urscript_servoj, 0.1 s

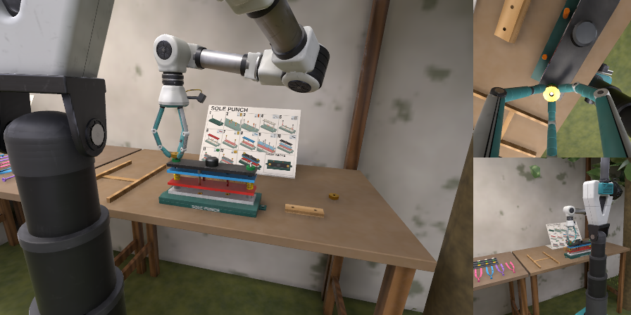R joints 54 42 -70 119 -116 98 86, 361 -95 146, 0 0 -100, -96 26 0, 25, tips 0 -19 199, 16 10 199, -17 9 199. Torso joints 488. Base. Camera -338 -275 351, 96 -1 -29, 0 -100 4
servoj([0.9376, 0.7292, -1.2135, 2.0740, -2.0245, 1.7098, 1.4950])
rq_move(219)
set_thumb([0.000, -0.019, 0.199])
set_index([0.016, 0.010, 0.199])
set_middle([-0.017, 0.009, 0.199])
set_torso([0.488])
set_base([0.000, 0.000, 0.0000])

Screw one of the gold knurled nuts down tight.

servoj([0.8600, 0.7016, -1.1172, 2.0758, -2.0682, 1.7812, 2.1196])
rq_move(240)
set_thumb([0.000, -0.004, 0.194])
set_index([-0.003, -0.001, 0.192])
set_middle([-0.001, -0.005, 0.192])
set_base([0.000, 0.000, -0.0001])
